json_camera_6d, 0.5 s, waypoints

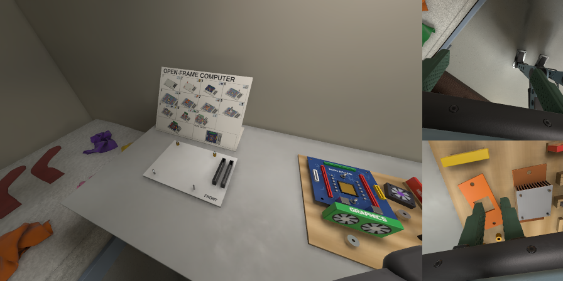R 675 247 249, 0 75 66, 30 -63 72, 22. L -491 217 261, 0 76 65, 99 -12 13, 110. Base. Camera 438, 0 -75 -66
{"right": {"position": [0.675, 0.247, 0.249], "rotation": [-0.953, -0.202, 0.227, 0.304, -0.626, 0.718], "gripper": 0.022}, "left": {"position": [-0.491, 0.217, 0.261], "rotation": [-0.170, -0.644, 0.745, 0.985, -0.115, 0.126], "gripper": 0.110}, "base": [0.000, 0.000, 0.000]}

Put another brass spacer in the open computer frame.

{"right": {"position": [0.766, 0.299, 0.197], "rotation": [-0.945, -0.214, 0.248, 0.327, -0.622, 0.711], "gripper": 0.022}, "left": {"position": [-0.491, 0.217, 0.261], "rotation": [-0.171, -0.644, 0.746, 0.985, -0.115, 0.126], "gripper": 0.110}, "base": [0.000, 0.000, 0.000]}
